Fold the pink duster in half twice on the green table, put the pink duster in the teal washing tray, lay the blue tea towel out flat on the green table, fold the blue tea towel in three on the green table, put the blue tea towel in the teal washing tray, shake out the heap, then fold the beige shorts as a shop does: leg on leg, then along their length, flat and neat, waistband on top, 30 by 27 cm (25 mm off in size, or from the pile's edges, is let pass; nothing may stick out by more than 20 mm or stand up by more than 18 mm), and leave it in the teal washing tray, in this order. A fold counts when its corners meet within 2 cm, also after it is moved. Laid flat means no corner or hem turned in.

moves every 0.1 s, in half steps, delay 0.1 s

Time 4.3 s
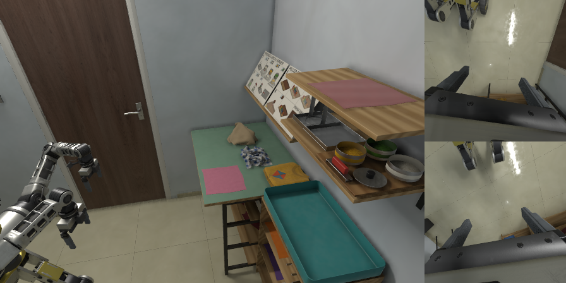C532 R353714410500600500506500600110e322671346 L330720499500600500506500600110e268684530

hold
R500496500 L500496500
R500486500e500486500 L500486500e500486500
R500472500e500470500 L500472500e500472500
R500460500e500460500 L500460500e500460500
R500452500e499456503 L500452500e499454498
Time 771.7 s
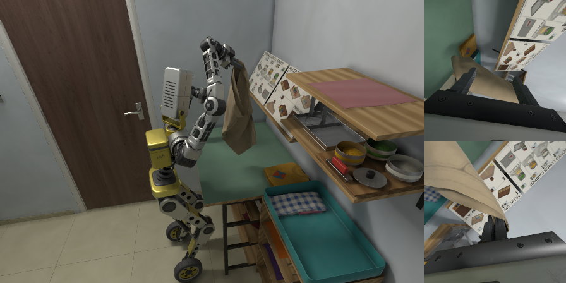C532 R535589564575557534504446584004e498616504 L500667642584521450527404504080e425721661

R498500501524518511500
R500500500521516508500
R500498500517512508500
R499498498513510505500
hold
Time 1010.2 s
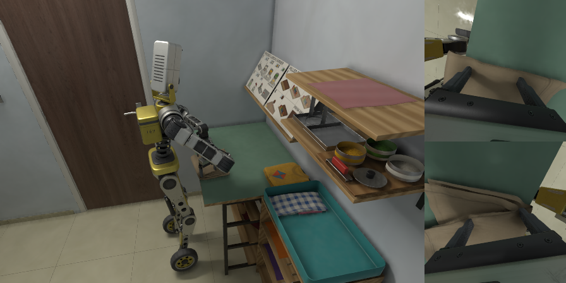C532 R482761561500600501422500438100e507691495 L475761616500600500595500530099e430699672

R499504498
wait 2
R499488498 L498486501
R499470498 L498468501
R502454499499500498500e514478503 L501452502501500497500
R503446501502502495495 L503446501502500495496
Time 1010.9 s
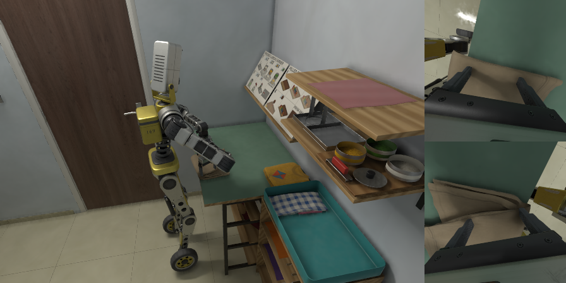C532 R482757561500600500422500438100e508690495 L475757616500600500595500530099e430698672

R506458504507506486500 L507458501504500485500
R512474508512508477496 L512474503509500474497
R517482510516508471500 L513482505511500471500
R521482513516510471496 L517484508511500469496
R526482515516510471500 L521484508509498470500
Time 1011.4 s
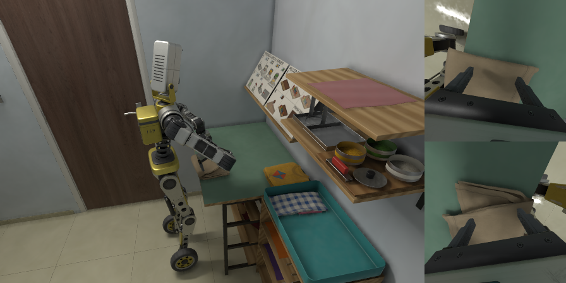C532 R485748563519598510420521444088e509687494 L478748617520598507593479529088e430696674

R530484520516510471497 L526486509509498470497
R534488522514510472500 L528486510511500469500
R538488523514510472496 L530486513511500469496
R542488526516510471500 L534488513511500469500
R545488528516510471497 L537488515509500470496
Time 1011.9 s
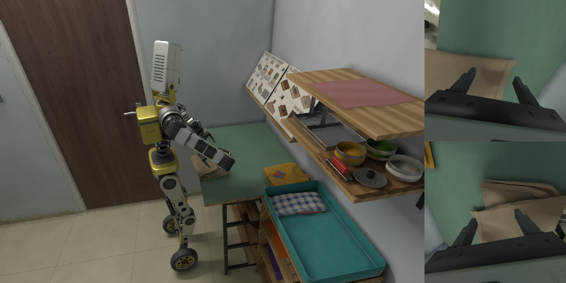C532 R494744568545587520424549457081e508690496 L485744620547587516583451527081e426696675

R550488529516510471500e503502518 L539488516509500470500e499498503
R553490532516510471496 L540490517511498469497e501498502
R556490534514510472500 L543490518511498469500
R557490536515508474497 L545492518509500470497
R554492533513508475500 L542494517508500473500
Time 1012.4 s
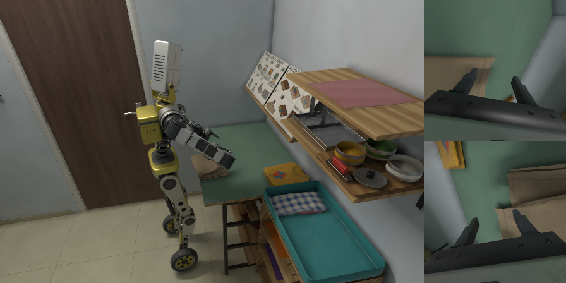C532 R509741577568568526438573472071e509691502 L496741624569568523565427522071e426696675

R550494530512508477500 L538494516508500477500
R541496524510506483500 L532494512507500482500
R529496518508504488500 L523496508505500487500
R515498509 L511498504
R503500503501500497500 L503500503501500497500
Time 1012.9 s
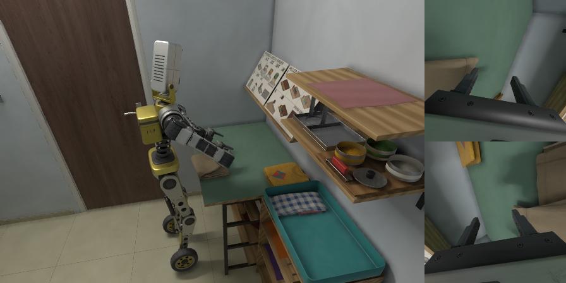C532 R520739584580553527450585483071e508693507 L505739628580554527551416517071e426697674

L501500502
hold
R500500500 B499500500
B494500499
B484500498
B472500497
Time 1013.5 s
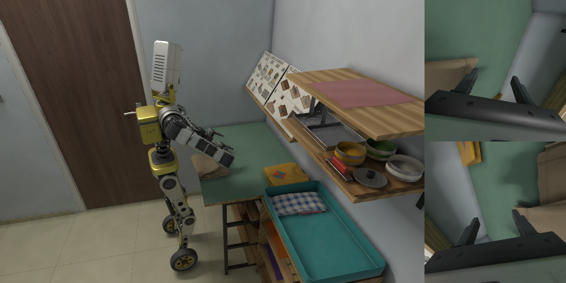C532 R519740584580553527450585483071e507693507 L504740627580553527550415517071e425697674

B461500497
B452500496
B445500494
B440501493
B436501493
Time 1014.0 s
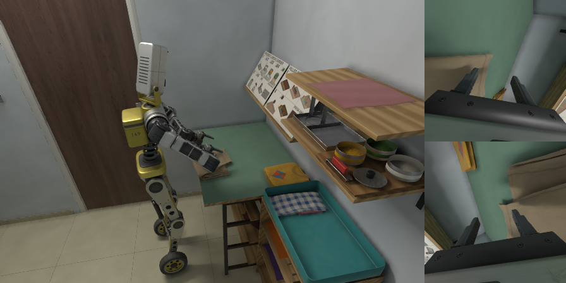C532 R499739575581553526450585484071e485693498 L484739619581553526551415516071e405697667

B435500494
B436500494
B440500494
B445500494
B452500495
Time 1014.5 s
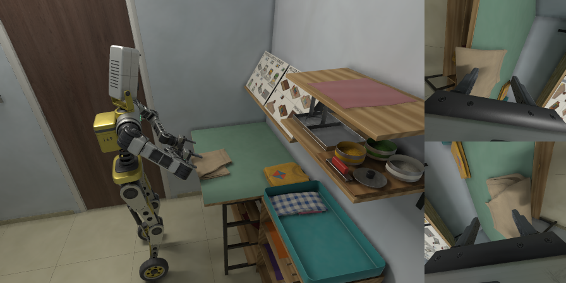C532 R465739562582553524450585485071e451693486 L452739606581553524551415514071e375697656

B460501496
B471501497
B482500498
B493500499
hold
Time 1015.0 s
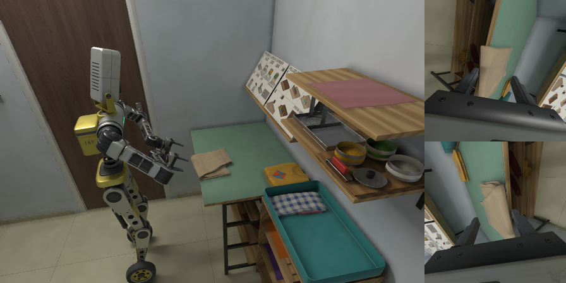C532 R446739555582553523449585486071e431693479 L434739600582553523551415514071e357697651

hold
hold
hold
hold
hold
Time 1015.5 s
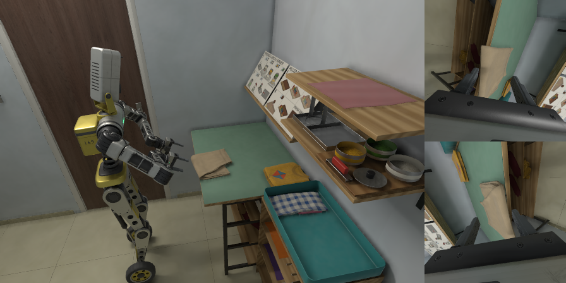C532 R447739555582553523449585486071e431693479 L434739600582553523551415514071e357697651

R503510501502500495500 L504512500501500493500
R505524502503500488500 L510524502503500488500
R509538500506500478500 L517538504506500480500
R512544502508500473500 L521548504508500473500
R512550502508500473500 L521552504507500471500
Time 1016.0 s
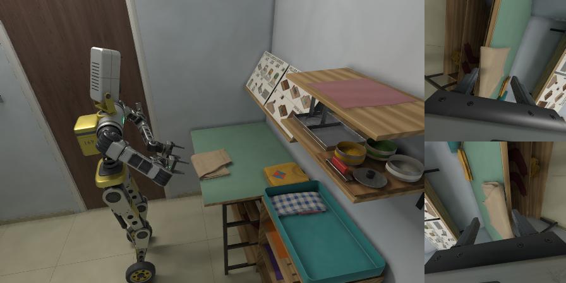C532 R448745556588542524460591489071e428696480 L437746601587542525541409511071e356700649

R511550504507500471500 L519552505507500471500
R512548502509500470500e471532534 L519552505507500471500
R512546502508500473500 L519548505508502473500
R509538500506500480500 L514538503506502478500
R504526500503500488500 L510524502504500485500
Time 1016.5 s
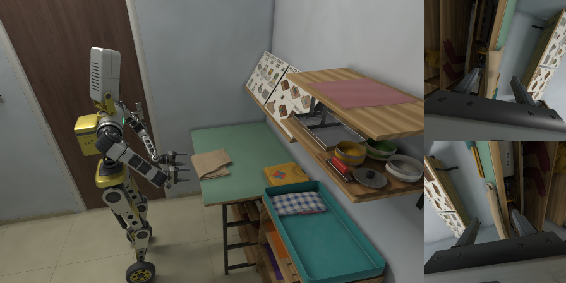C532 R451758556595515526486599496071e420705488 L443759602595515526515401504071e357709638

R502512499501500493500 L503512503
L501504502
hold
hold
hold
hold
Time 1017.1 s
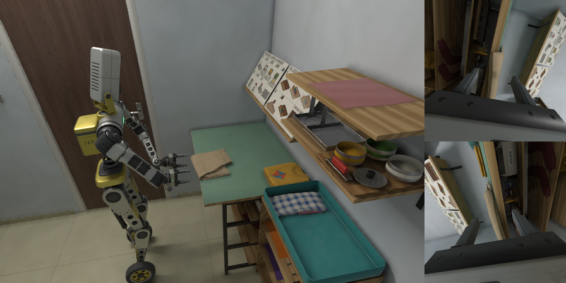C532 R452761556596510527490599497071e417708491 L443762602596511526510401503071e358711634

hold
L502498499
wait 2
L500500500
hold
L503500501
L510500502
L517500504500500500497
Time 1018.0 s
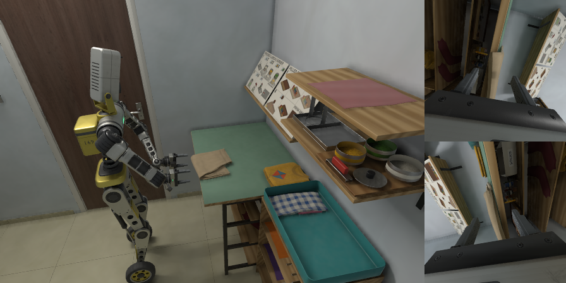C532 R452761556596510527490599497071e417708490 L444761602596511526510401503071e358711634

L522500506e517496499
L526500509
L527500508
L527500508500500500495
L530500509
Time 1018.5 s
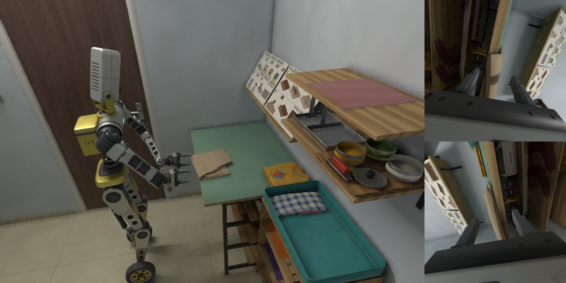C532 R452761556596510527490599497071e417708490 L451762604596511526510401503063e362711633

L527500508500500500493
L524498505
L518494505500500500482
L508490503
L498492501500500500488
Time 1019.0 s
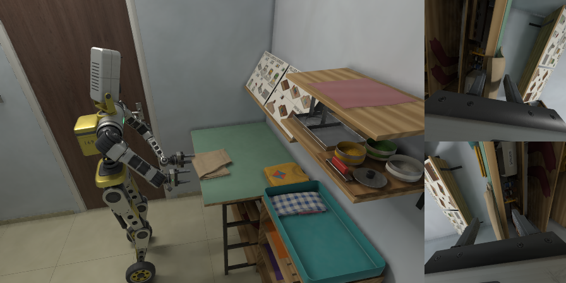C532 R452761556596510527490599497071e417708490 L457761606596510526510401503038e366710632

L497498499
L497506499500500500490
L497508499
L498508501500500500492
L500506500500500500492
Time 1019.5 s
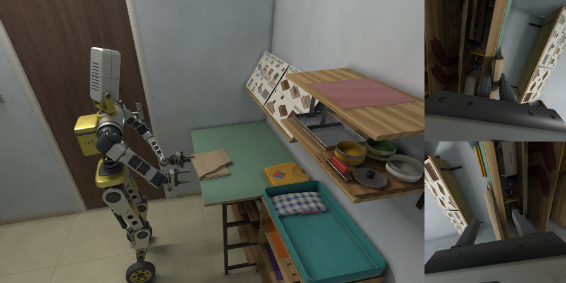C532 R452761556596510527490599497071e417708490 L456761606596510526510401503010e365710632

L500506500500500500495
L498504501500500500495
hold
L500500500
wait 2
R499500503 L496500502
R498500505 L493500503
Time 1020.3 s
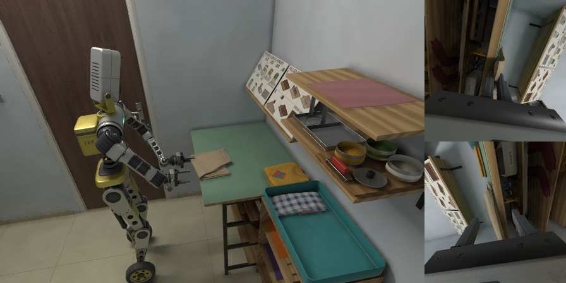C532 R452761556596510527490599497071e417708490 L456762606596510526510401503008e365710632

R498500510 L487500506
R498500512 L482500508
R498500512 L480500509500502500500
R498500512 L480500509
R498500512 L480500509
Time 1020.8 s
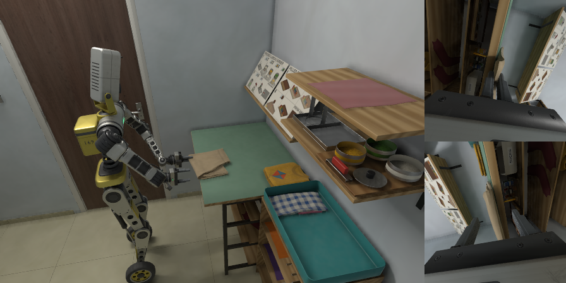C532 R451761559596510527490599497071e417708492 L452762607596510525510401503008e363710634

R498498512 L482500508
R497498508 L485500506500502500500
R498500505 L491500504
hold
L498500501
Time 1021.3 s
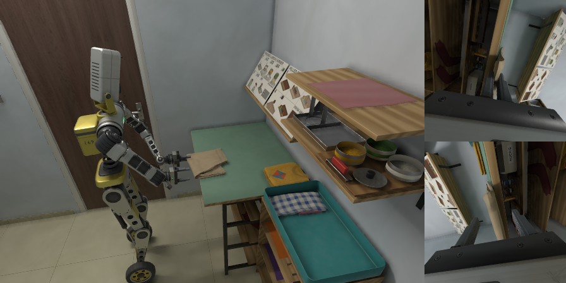C532 R451761561596510527490599497071e416709494 L449762609596511524510401503008e360709637

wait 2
R507500501
R514500503500500500497
R522500506
R527500506
R529500507
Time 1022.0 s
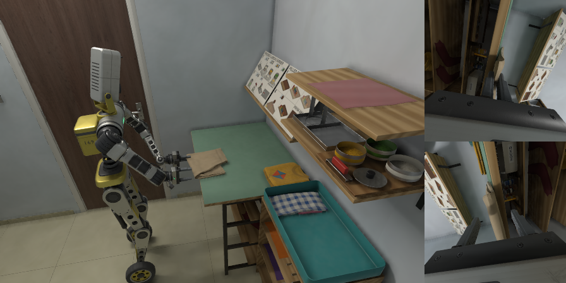C532 R455761562596510527490599497068e417708495 L449762609596511524510401503008e360709637

R529500507500500500492
R529498507
R529496507500500500482e511488510
R518492505
R505492502500500500486
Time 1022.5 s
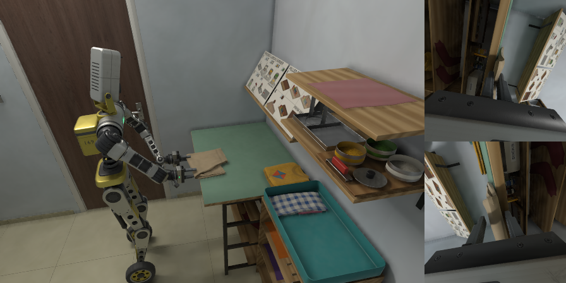C532 R462760564596510527490600497042e419706497 L449762609596511524510401503008e360709637

R500498500
R500506500500500500490
R497510499
R497510499500500500491
R498508501500500500491
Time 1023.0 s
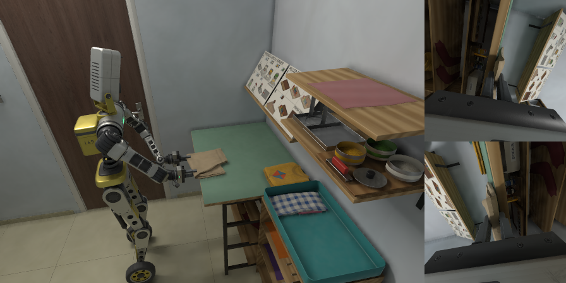C532 R462761564596510527490599497013e419706497 L449762609596511524510401503008e360709637

R497506499500500500494
R497504499500500500494
R500502500500500500494
R500500500500500500495
R499500498500502500495
R499500498500502500495
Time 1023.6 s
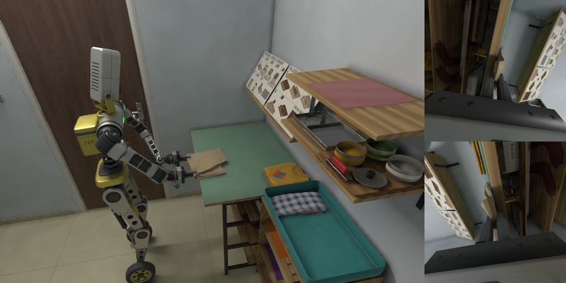C532 R462762564596510527490600497010e418707498 L449762609596511524510401503008e360709637

hold
hold
R502492499497500508500 L498488501499500507500
R502480499496500515500 L500476500497498514500e499480529
R502468499495500519500 L501468502495498519500
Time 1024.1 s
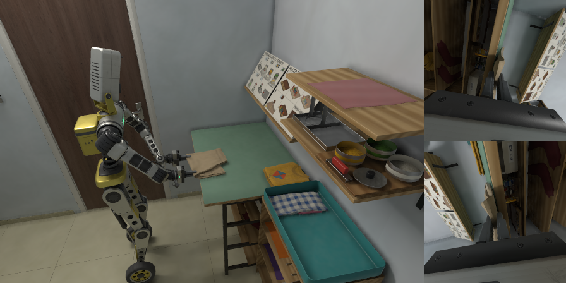C532 R462761564596514526486599496009e418706497 L449760609596514525514401504008e360708638

R504462498493500525500 L501462502492498523500
R504456498492500527500 L503454501492498527500
R503452497493500529500 L504450498493498529500
R505448496492500527500e535456476 L506448498494500527500
R506448498492500523500 L506448498492500523500
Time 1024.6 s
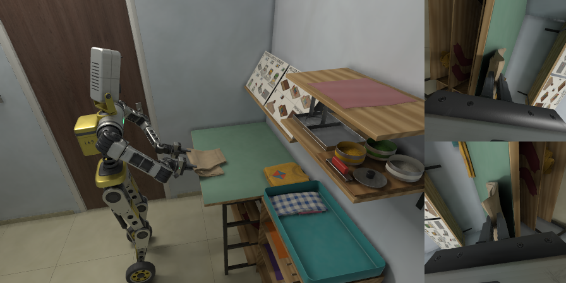C532 R463749564589539525462592490009e428698488 L450748609589538524537408510008e360700647

R507448497494500520500 L507446497494500520500
R511446495495502518500 L509446496495500519500
R511446495495502518500 L511446495495500519500e528466514
R510446493495500518500 L508448494495500518500e531466511
R508446492495500518500 L507446495495498518500
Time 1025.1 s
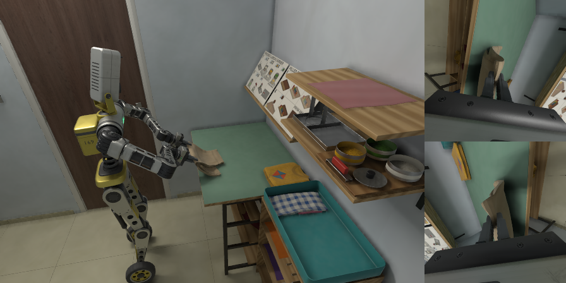C532 R465735563580556522446583485009e435687483 L452734608580556522554417514008e365691653

R505446491496500517500 L504444494495498518500
R502444490497500512500 L502444490497500514500
R502442488e515464489 L502444488499500507500
R499442487497502503500 L500442489498500505500
R500444485498502505500 L499442487
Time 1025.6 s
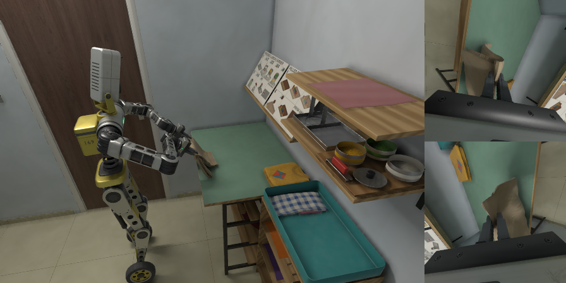C532 R466719560573565520437576482009e439677479 L453719605573566520563425517008e372684654

R500442485500500504500 L498442486500500504500
R497444484499500503500 L498444486500500504500
R497444484497500503500 L497444484500500504500
R497442484 L497442484
R497442482 L495442483
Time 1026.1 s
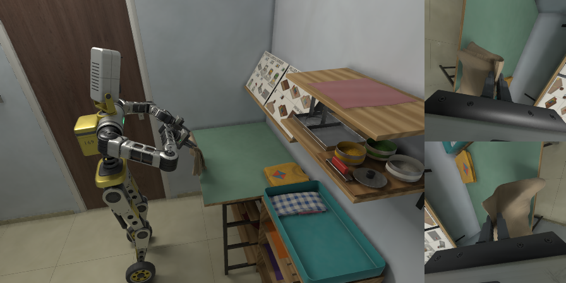C532 R465704556570569519434573481009e441669475 L452703601570569519566427518008e379679653

R494444481 L492444482
R488446481501500497500e503468486 L488444483501498497500e526476491
R484446479502502495500 L483446481500500496500e523476492
R480446478502502495500 L480448480500500496500
R478450479500500496500 L476450480500500496500
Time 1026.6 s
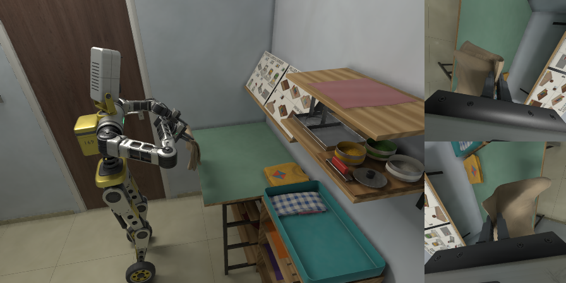C532 R462688551572567520436574483009e442661471 L449688596572567519565426518008e386674650

R478456479500500496500 L477456482502500495500e524468490
R479462483 L478462484e522458495
R483472486 L482472488501498497500e517462495
R487480490499500498500 L487480490e512476497
R493490494 L493490494e507486497
